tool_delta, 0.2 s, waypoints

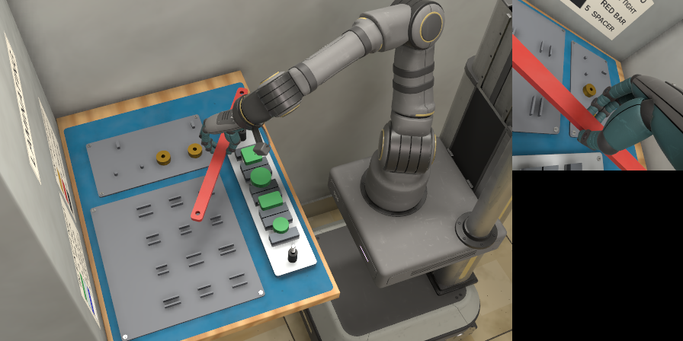R -72 1066 760, -2 100 2, -97 -3 25, 17, tips 13 23 104, 20 53 105, 6 53 105. Base. Camera 1980, 0 83 55, 100 0 0

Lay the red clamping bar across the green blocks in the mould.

R511464498502501475485t501516495i499492497m499492496 B500500500
